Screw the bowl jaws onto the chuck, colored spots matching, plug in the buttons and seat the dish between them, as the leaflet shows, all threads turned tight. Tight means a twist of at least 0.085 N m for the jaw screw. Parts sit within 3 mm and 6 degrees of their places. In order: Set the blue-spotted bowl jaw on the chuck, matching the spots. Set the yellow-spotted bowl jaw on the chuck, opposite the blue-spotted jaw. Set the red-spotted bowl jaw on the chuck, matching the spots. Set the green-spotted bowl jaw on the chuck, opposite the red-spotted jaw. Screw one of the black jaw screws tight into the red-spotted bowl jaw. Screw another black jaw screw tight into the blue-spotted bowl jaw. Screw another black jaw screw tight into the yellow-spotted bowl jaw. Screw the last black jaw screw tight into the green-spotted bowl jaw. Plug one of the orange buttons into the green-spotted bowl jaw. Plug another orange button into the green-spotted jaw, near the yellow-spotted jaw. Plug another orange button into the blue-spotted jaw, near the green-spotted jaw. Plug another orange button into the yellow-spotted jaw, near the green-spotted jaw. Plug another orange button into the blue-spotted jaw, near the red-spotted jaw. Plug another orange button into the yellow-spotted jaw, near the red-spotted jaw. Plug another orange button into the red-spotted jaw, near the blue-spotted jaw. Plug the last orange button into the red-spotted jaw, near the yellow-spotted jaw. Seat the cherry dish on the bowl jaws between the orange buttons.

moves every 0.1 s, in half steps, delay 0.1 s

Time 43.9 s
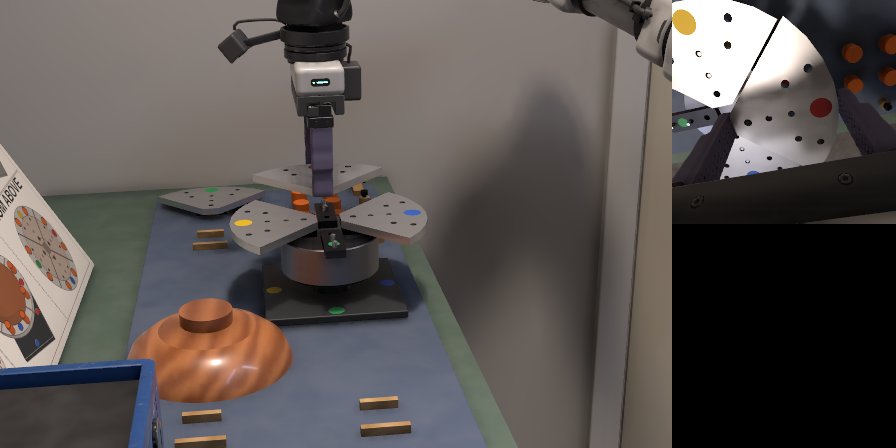C520 R495582507500600500491500600088e563532565

hold
hold
hold
R500502500
R500506500
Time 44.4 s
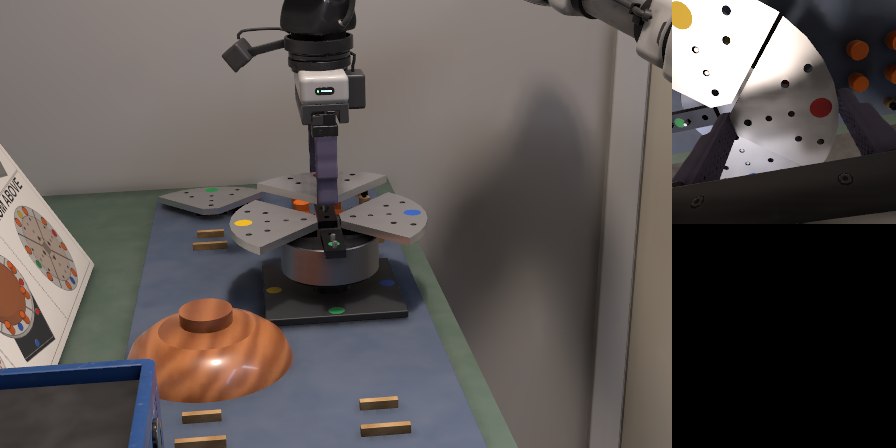C520 R496584506500600500491500600088e564533565

R500510500
R500512500
R500512500
R500510500
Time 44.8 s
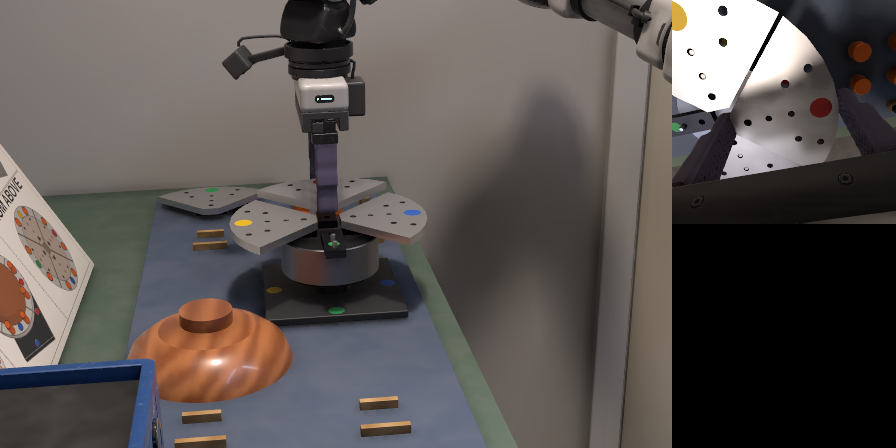C520 R496586506500600500491500600088e564534565

R500510500
R500508500
R500508500
hold
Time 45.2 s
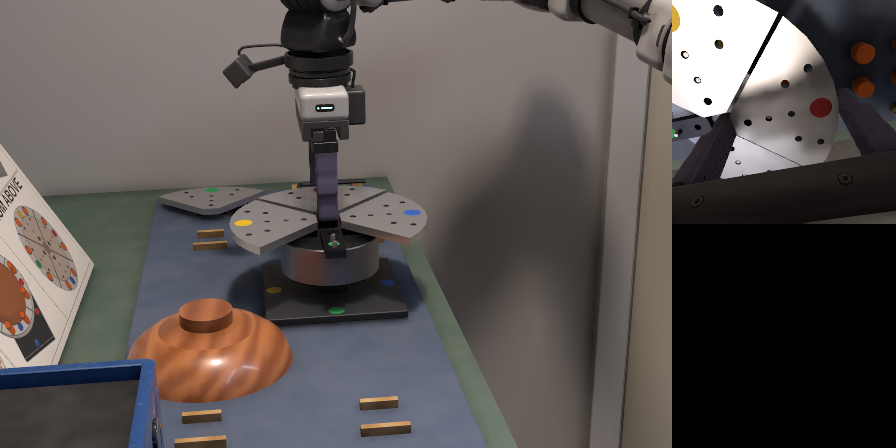C520 R496588506500600500491500600088e564535565

hold
R500502500500500500510
R500502500500500500508
hold
hold
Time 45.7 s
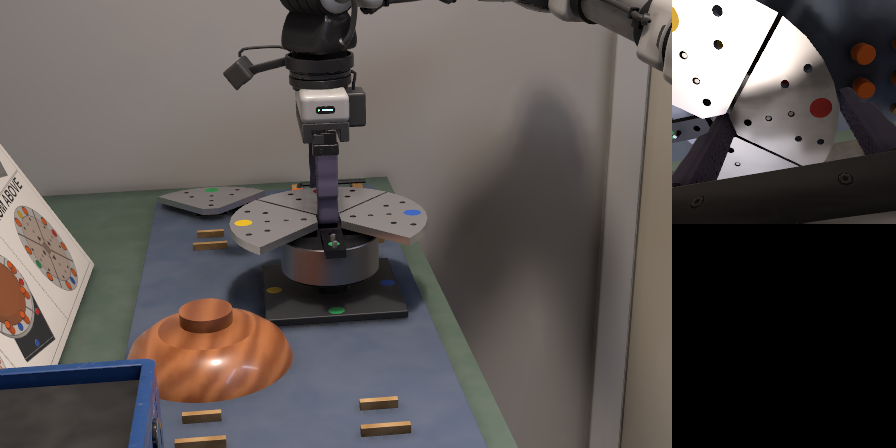C520 R496589506500600500491500600097e564536565

R500498500
R500488500
R497476503
R482474527
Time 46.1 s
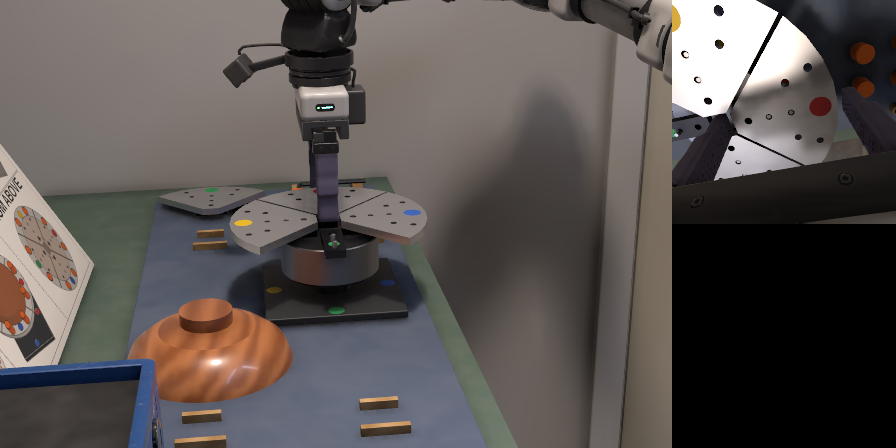C520 R496587507500600500491500600096e564535565

R462480556
R445490585
R435496600
R429500609503500500500
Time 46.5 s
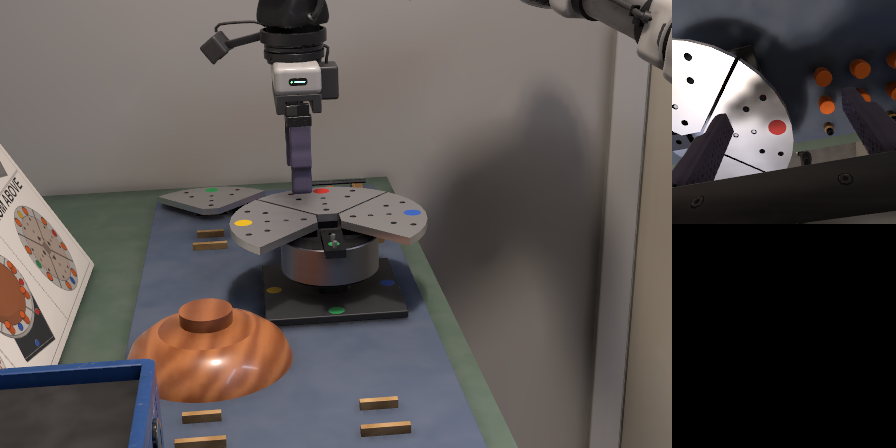C520 R487584519500600499491501600096e564534565

R429500609
R429500609
R429500609
R427504607
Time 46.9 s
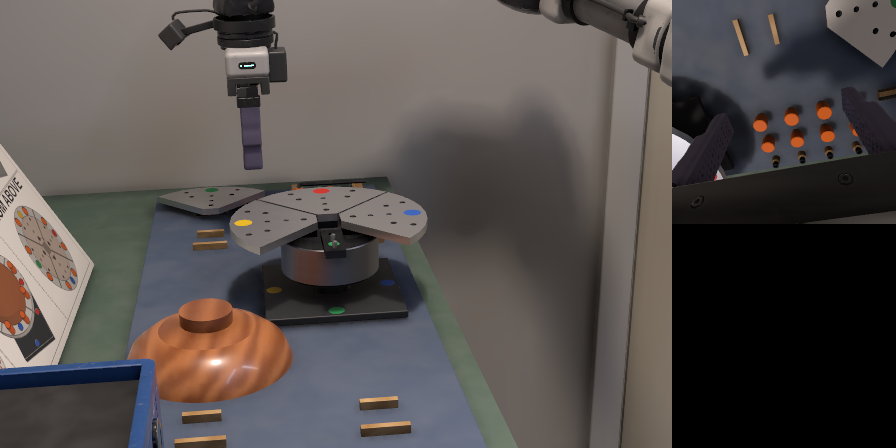C520 R473584541501600500491500600096e560536564

R430510604503500503500
R442532585
R459556562
R477560534
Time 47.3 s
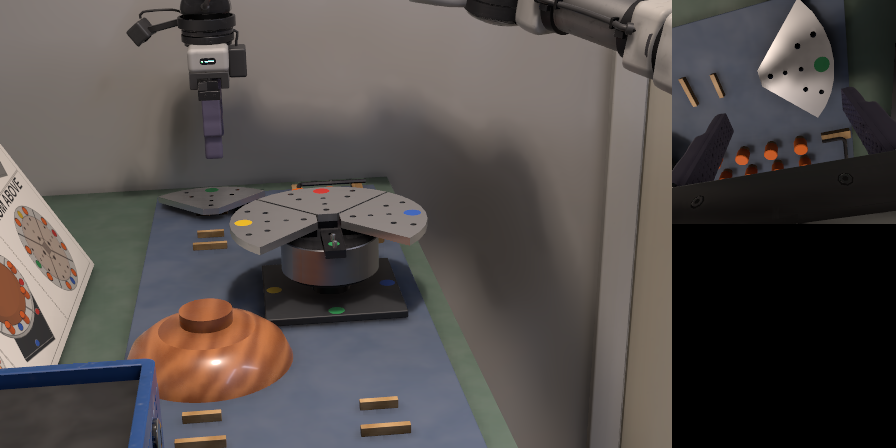C520 R460588560501600500491500600096e550538558

R489544515
R496522501
R499508499
hold
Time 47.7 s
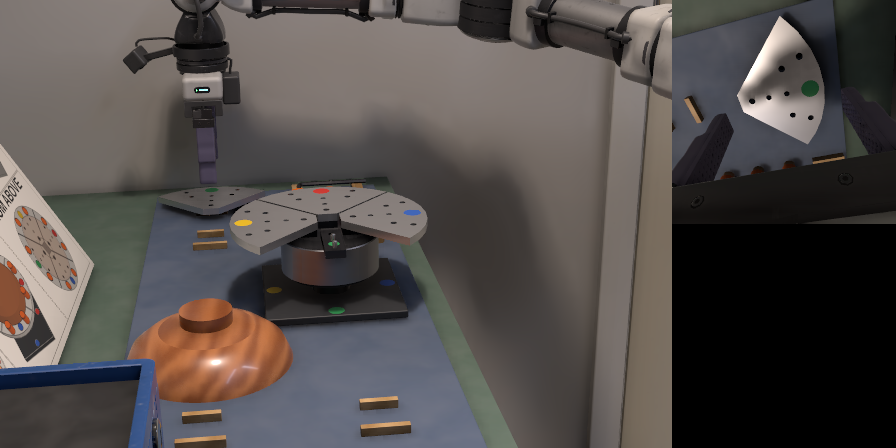C520 R458596563500600500491500600096e548543557

hold
R500510497
R500522497
R500538497
R501546499
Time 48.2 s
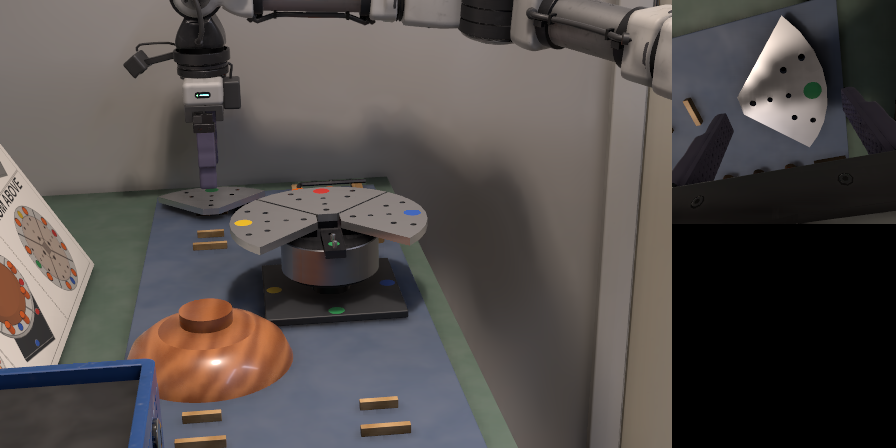C520 R458598563500600500491500600096e548544558

R501542499
R500528500
R500514500
hold
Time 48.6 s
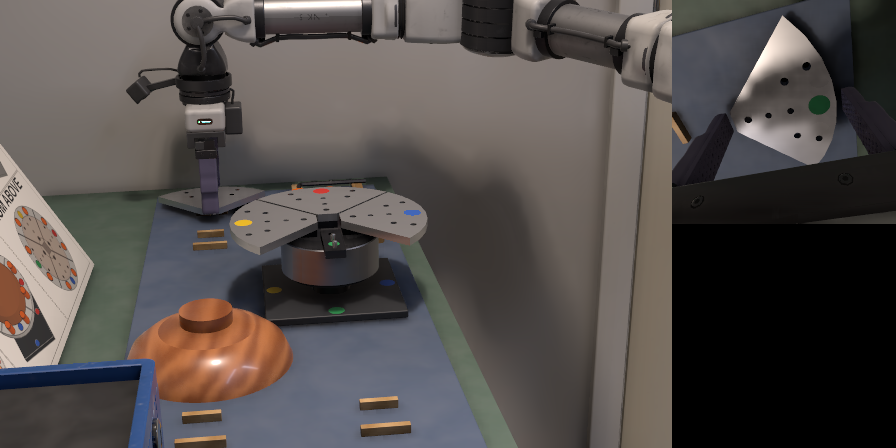C520 R458606563500600500491500600096e548548558

hold
R500500500500500500483
hold
hold
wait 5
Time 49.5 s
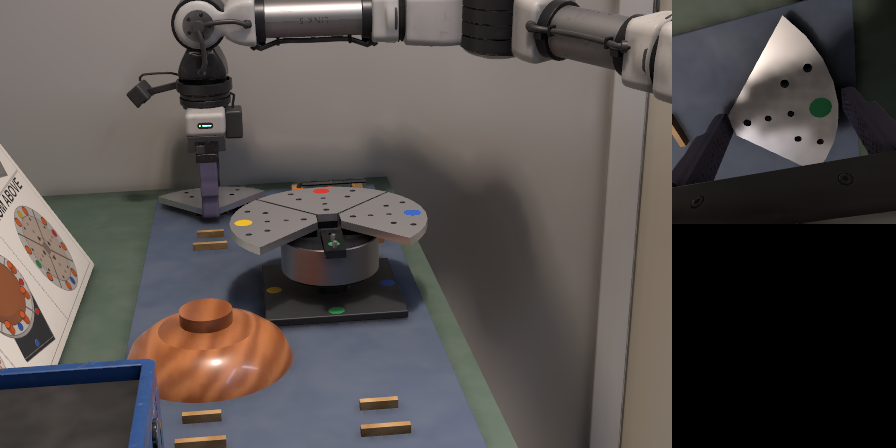C520 R458606563500600500491500600093e548548558

hold
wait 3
R500486500
R501470499500498500500
R502442493500492500500
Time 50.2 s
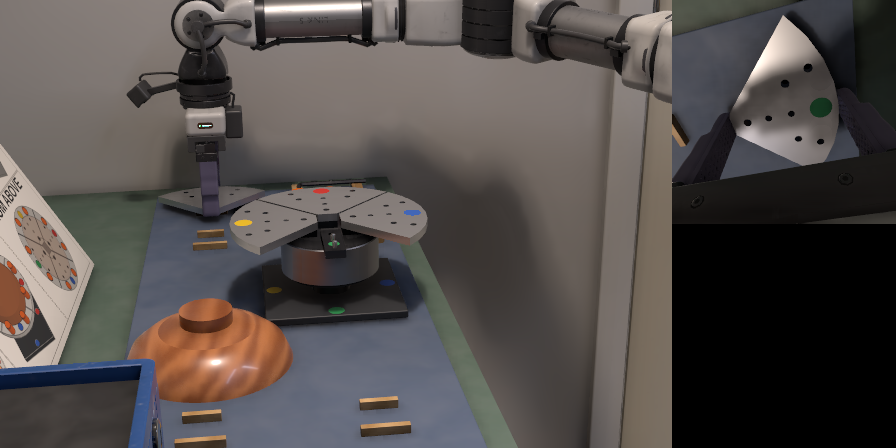C520 R459606563500600500491500600088e548548558

R506420483500484500500
R516406464500462500500
R527410443500440500500
R536432427499424499500
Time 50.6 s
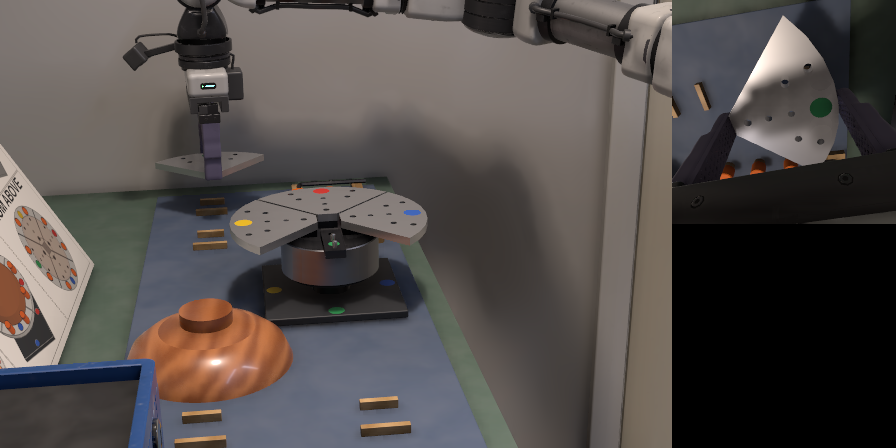C520 R460591559500600500478500597088e550540558

R539458418499414499500e525488512
R541482417499410499500e519502512
R539494415501410499500
R539498415500410500500
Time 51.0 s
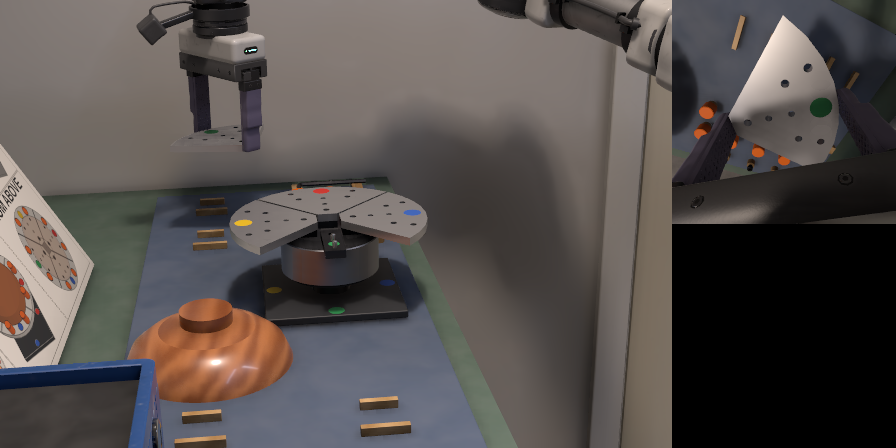C520 R468581544500600500428500569088e555537561

R539500415499410499500
R541500417499412499500
R539502415499412499500
R539500415500410500500
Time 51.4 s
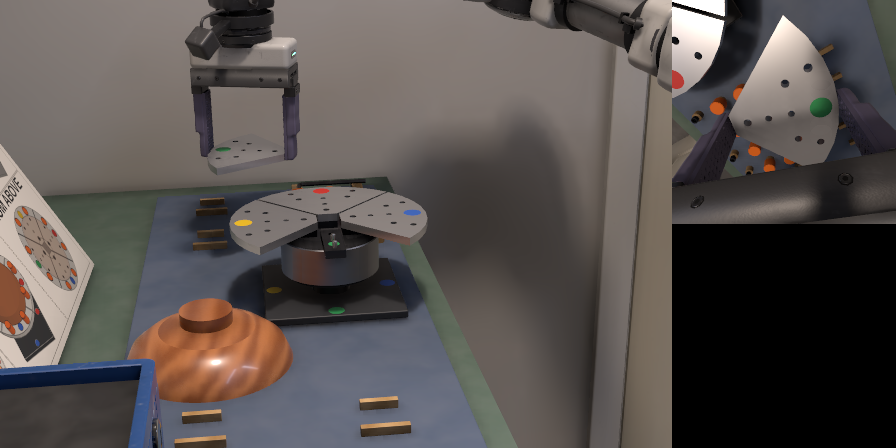C520 R476581527500600500401500513088e557537562

R539500415500410500500
R541500417500412500500e493482493
R541500417499412499500e491478490
R541498417499412499500
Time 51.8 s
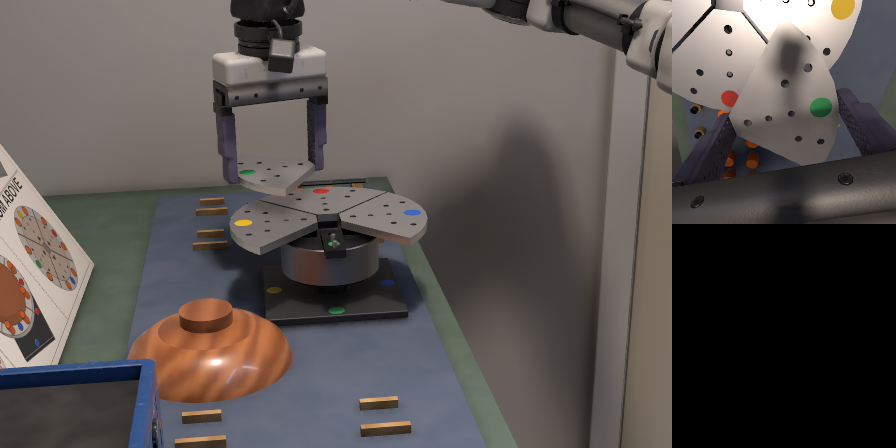C520 R484581510499600500413499451088e556538561

R539498415499412499500
R539498415500412500500
R539500418500412500500
R536502427500420500500
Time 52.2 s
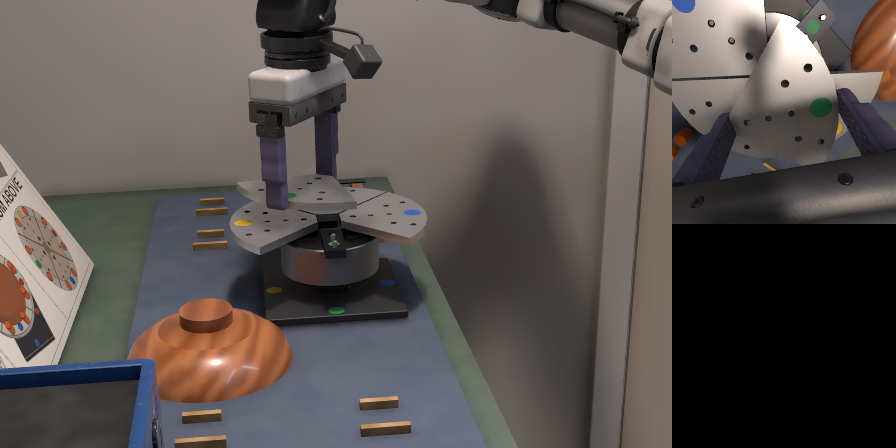C520 R492581492500600500459500409088e551537558

R531504436500432500500
R520512457500454500500
R511518476499476499500
R505514493499492499500
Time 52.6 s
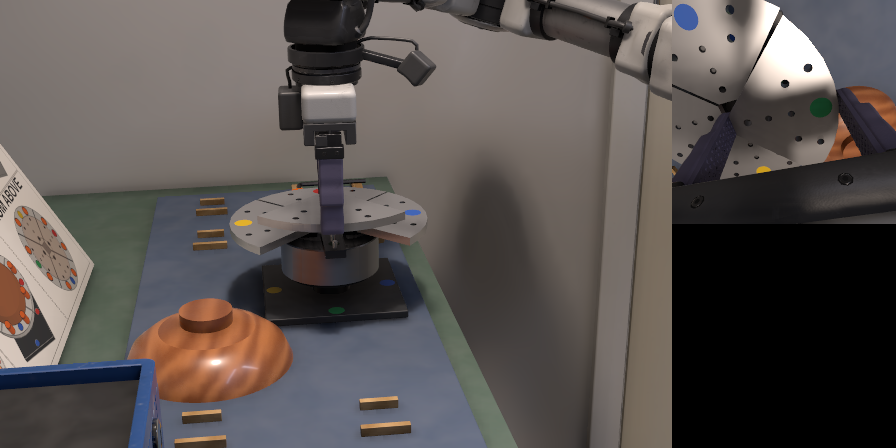C520 R498582479500600500506500400088e545539554

hold
hold
R500500500
R499504501
